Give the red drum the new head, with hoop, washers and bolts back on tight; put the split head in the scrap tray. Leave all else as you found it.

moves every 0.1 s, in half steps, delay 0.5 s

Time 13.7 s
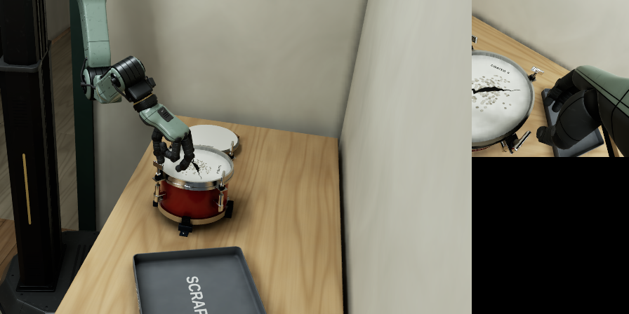C530 R474709603500600500592500460040t519526649i531586650m508585650r486548580e413690681

R589498491
R586502491
R566516494
R542530496
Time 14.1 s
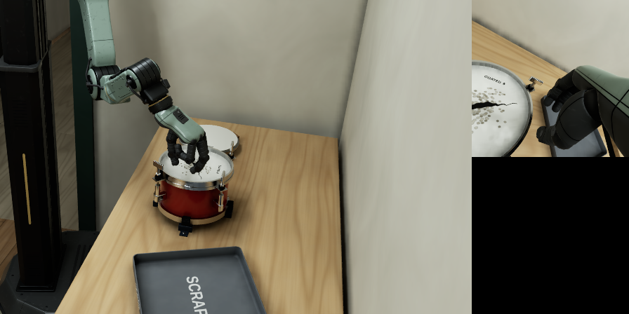C530 R486709602500600500592500460040t519526649i531586650m508585650r486548580e419688678

R521534498
R508530497
R510518498
R520506497
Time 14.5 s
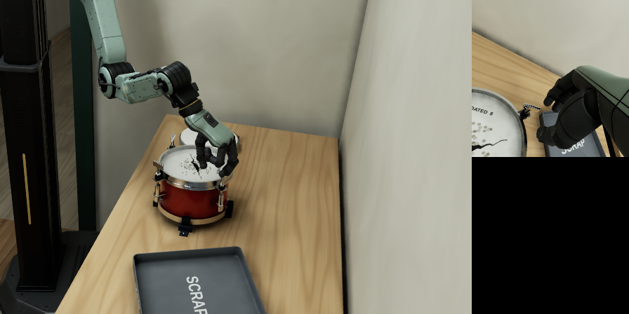C530 R505709600499600500592501460040t519526649i531586650m508585650r486548580e429683673

R527500495
R530500495
R532500498t501507499
R534500502t503512499
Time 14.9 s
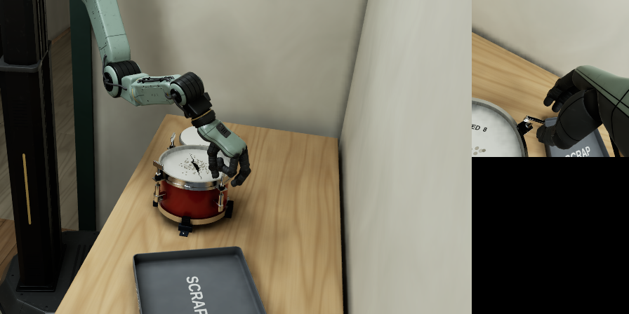C530 R511716600500600500592501460040t519527649i531586650m508585650r486548580e431682673

R537500505t504519499
R537500508t507525499
R530500506t510533498
R526500505t513538497
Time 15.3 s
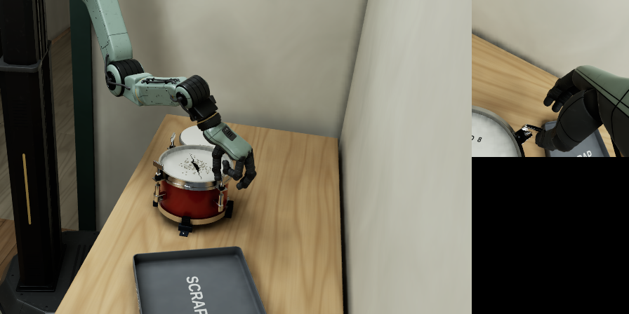C530 R515717599499600500592501460050t517516649i531586650m508585650r486548580e434680671

Rt516543496
Rt517545494
Rt510521495
R493500499t498490503
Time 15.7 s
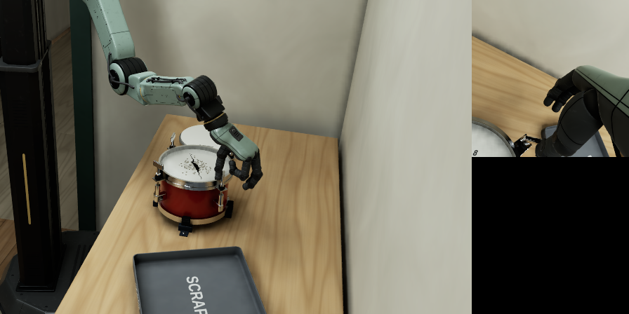C530 R519717599499600500592501460062t510504648i531586650m508585650r486548580e437678670

R477498492t494480505
R474498492t493480505
R493500504
R508500524t498494501
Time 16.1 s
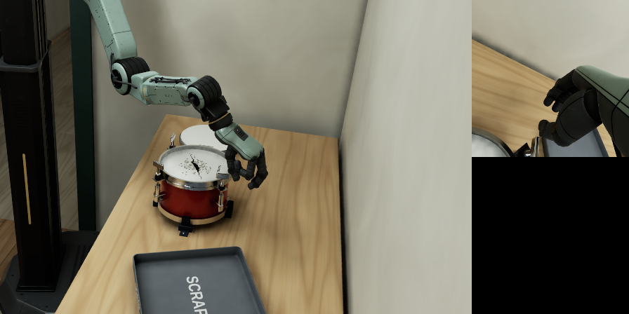C530 R523717600500600500592500461024t524543645i531586650m508585650r486548580e438678670

R507500545t500497500
R488500550
R464502538t504497500
R449502510t504495501
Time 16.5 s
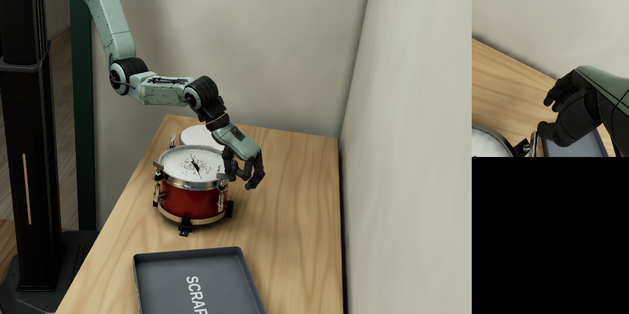C530 R520717599500600500592500460034t521532648i531586650m508585650r486548580e437679671

R451502478
R469500454t500495501
R499500446t498496500
R526498453t496498500
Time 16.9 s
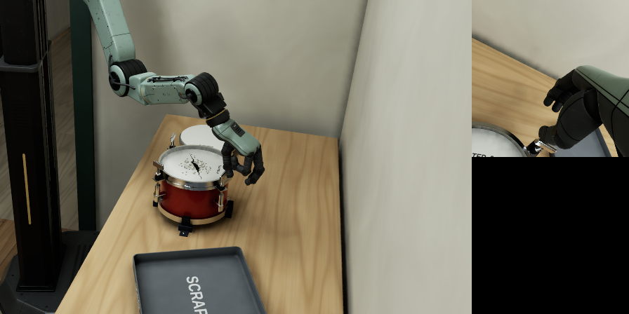C530 R520716606500600500592500460037t517529648i531586650m508585650r486548580e435682675

R546498478
R552498506t496504499
R542498534t498506499
R520498552t501507499
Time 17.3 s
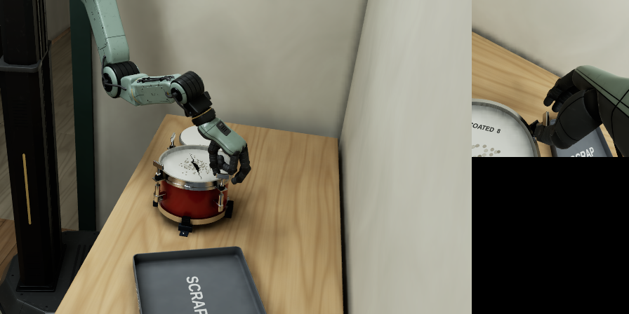C530 R511717603500600500592500460041t523525649i531586650m508585650r486548580e430684675

R489500555t504506500
R463502542t505503500
R448502514t505499501
R447502486t503496501
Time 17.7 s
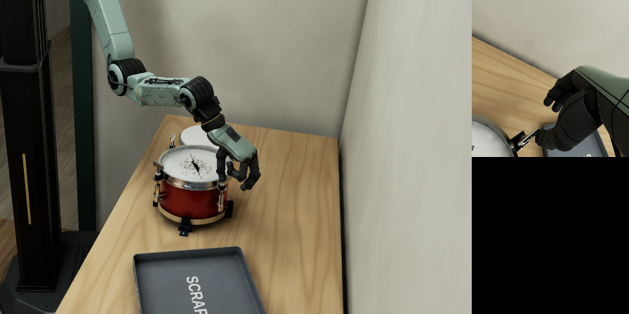C530 R519716598500600500592500460046t517520649i531586650m508585650r486548580e436678670

R465504458t501494501
R492502445t498494501
R522500451
R543498472t495499500
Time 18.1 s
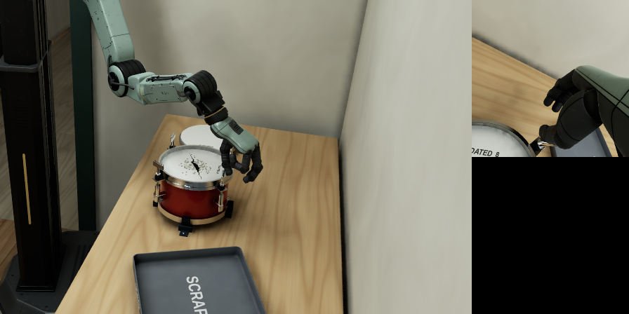C530 R518716607500600500592500460035t518531648i531586650m508585650r486548580e433683676

R552498503t496503499
R545498529t498505499
R521498550t501506499
R494500555t503505500
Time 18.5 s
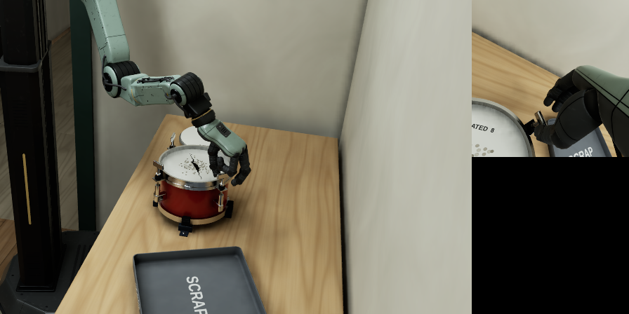C530 R512716601500600500592500460041t524525649i531586650m508585650r486548580e431682673

R464502543t505502500
R448502520
R446502487t503496501
R461502463t501494501
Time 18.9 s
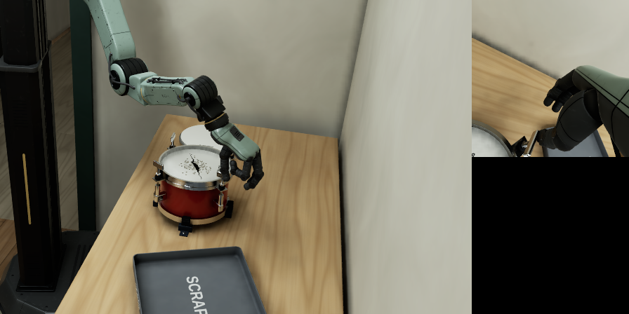C530 R521716599500600500592500460043t516523649i531586650m508585650r486548580e437678671

R489502448t499494501
R517500450t497495501
R543498469t496499500
R554498496t496502500
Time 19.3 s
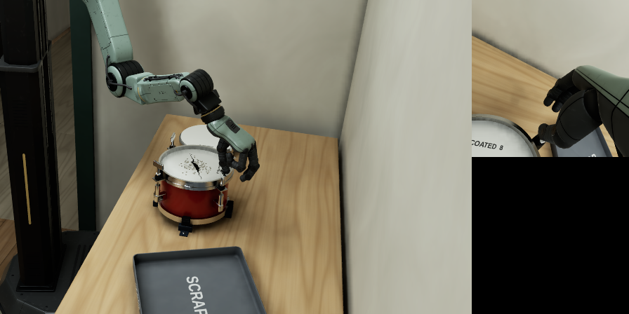C530 R516716608500600499592500460034t520532648i531586650m508585650r486548580e432684677

R546498527t497505499
R524498548t500506499
R494500555t503506499
R469502547t505504500
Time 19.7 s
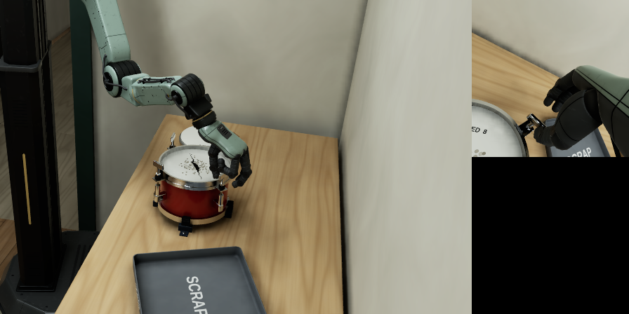C530 R513716599500600500592500460044t523522649i531586650m508585650r486548580e432681672

R450502521t505500501
R445502491t503497501
R460502464t501495501
R485502449t499494501
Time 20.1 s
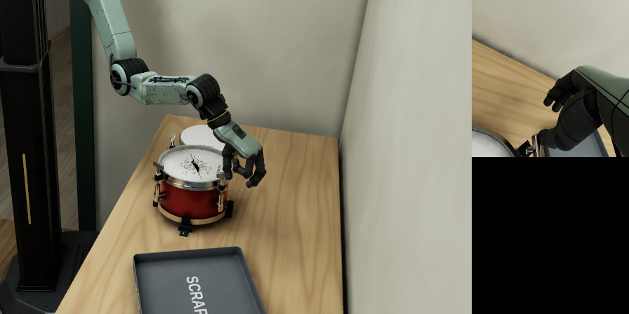C530 R522716602500600500592500460041t515525648i531586650m508585650r486548580e437679672

R516500449t496494501
R539498462t495498500
R552498492t495502499
R546500524t498503499
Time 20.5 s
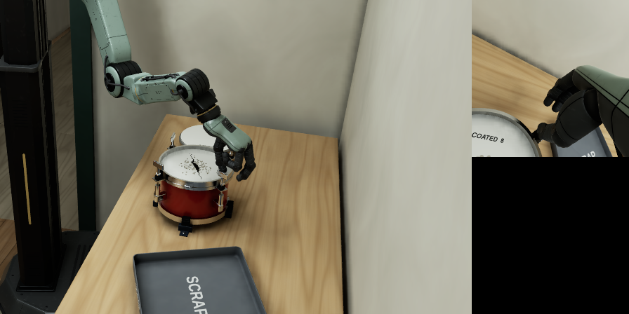C530 R513715607500600500592500460034t522532648i531586650m508585650r486548580e431684677

R524498548t500502500
R497498555
R470498543t501501500
R454500519
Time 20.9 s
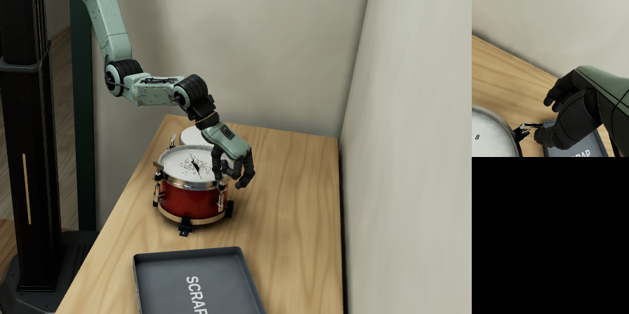C530 R515716597500600500592500460043t520523649i531586650m508585650r486548580e434679670

R449502490
R461502466
R486500451
R514498450
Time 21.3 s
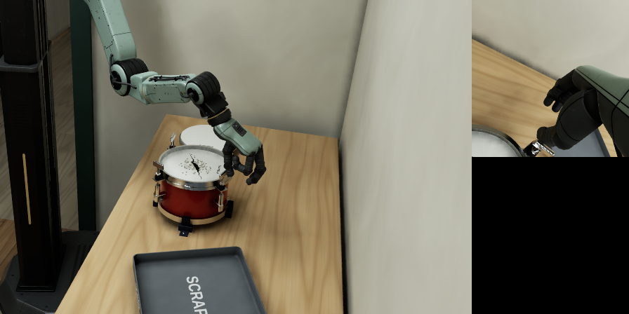C530 R521715605500600500592500460040t519526649i531586650m508585650r486548580e436681674

R539498465
R545490485
R527466498
R506454500
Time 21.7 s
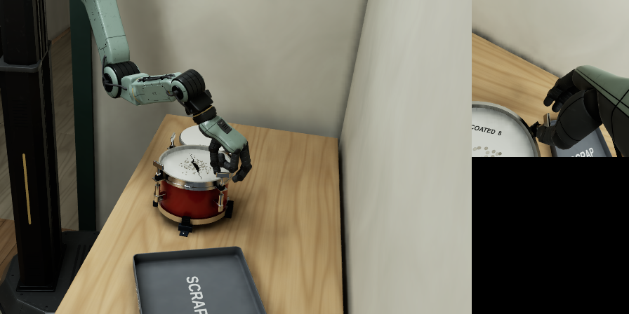C530 R511716604500600500592500460039t519527649i531586650m508585650r486548580e430684676

R499472501
hold
hold
hold
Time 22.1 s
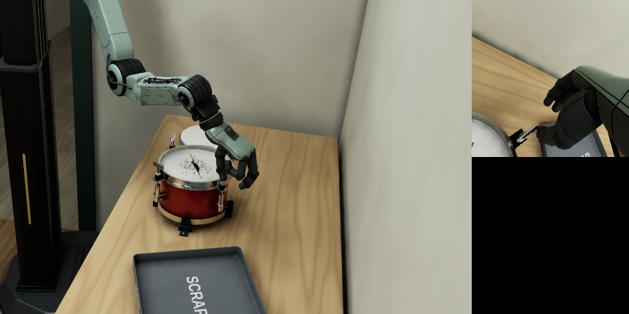C530 R518715597500600501592500460040t519527649i531586650m508585650r486548580e436678669

hold
R498498520
R495498540
R497500558
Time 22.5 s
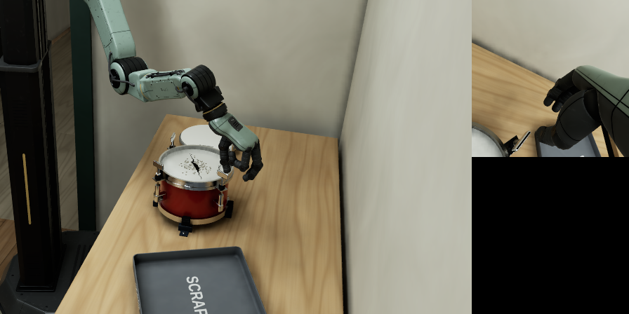C530 R518709597500600500592500460040t519527649i531586650m508585650r486548580e437677668

R499500574
R496502585
R496502591
R495500595
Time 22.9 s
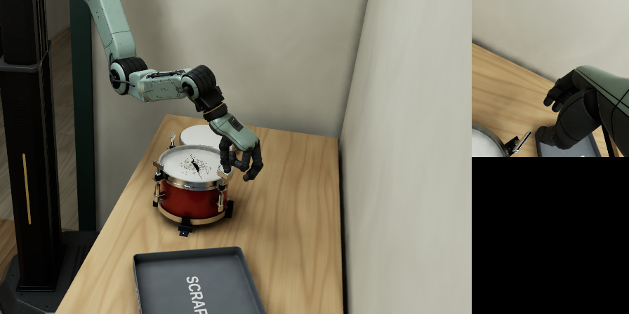C530 R518709598500600500592500460040t519527649i531586650m508585650r486548580e437678669

R497500596
R498500595
R498504589
R500518566
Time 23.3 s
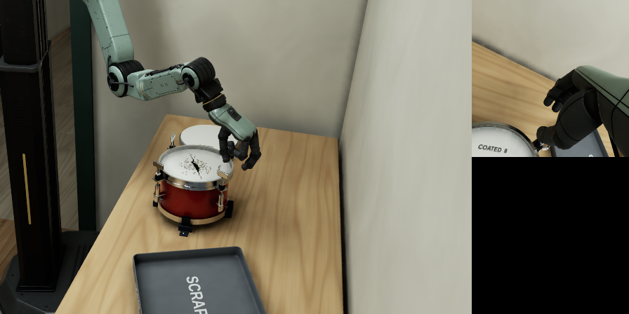C530 R518709613500600499592499460040t519527649i531586650m508585650r486548580e433684679

R502530538
R505534515
R507532504
R514520497
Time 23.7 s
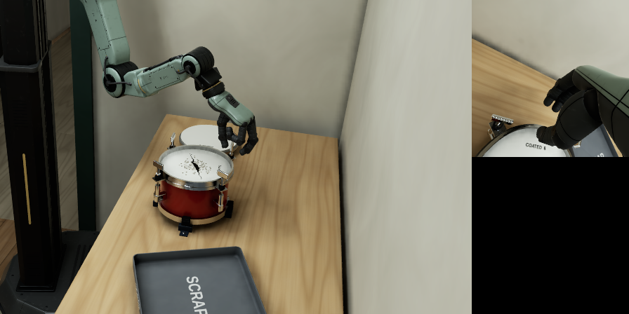C530 R517709635500600499592499460040t519527649i531586650m508585650r486548580e428690691

R521506495
R527500495
R530498495
R532500498
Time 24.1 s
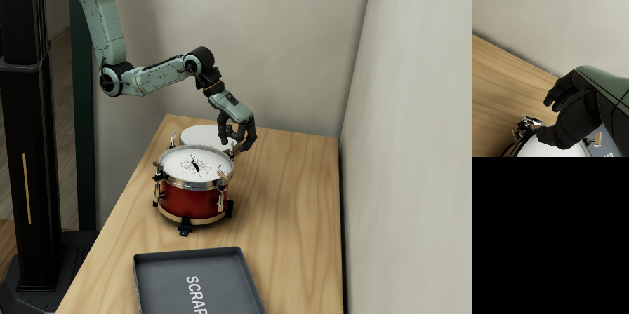C530 R517714645500600500592500460040t519527649i531586650m508585650r486548580e424692698

R535500501t503512499
R535500503t505519499
R536500506t508526499
R530500506t511533498
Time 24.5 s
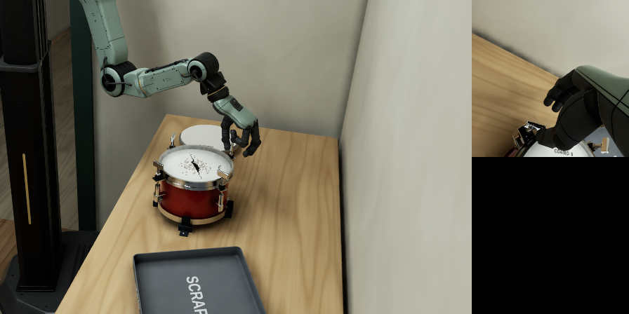C530 R521717644500600500592500460045t518521649i531586650m508585650r486548580e426692697

Rt514539497
Rt517543496
Rt518547495
R518500504t516538493
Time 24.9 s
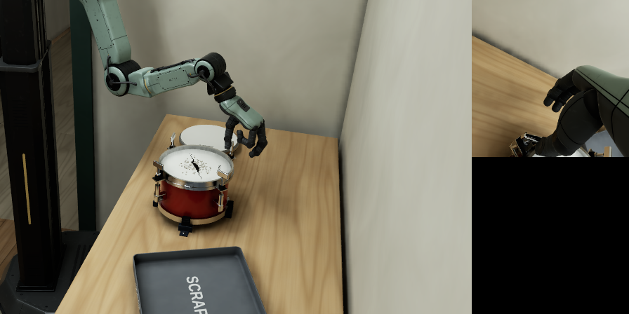C530 R525717644499600500592501460061t512505648i531586650m508585650r486548580e430690695

Rt501500500
R499498499t494482504
R503498500t492477505
R508500500
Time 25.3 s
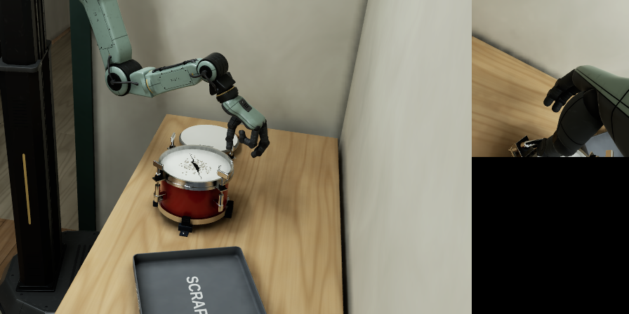C530 R527716644499600500592501461050t513516649i531586650m508585650r486548580e431690695

hold
R504500501t499497501
R499498501
hold
